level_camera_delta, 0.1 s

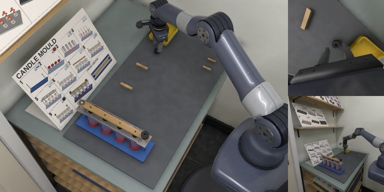R 75 1109 1029, 1 100 1, -35 0 94, 44. Base. Camera 1166, 1 83 56, 100 -1 0

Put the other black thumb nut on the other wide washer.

R500506500 B500500500
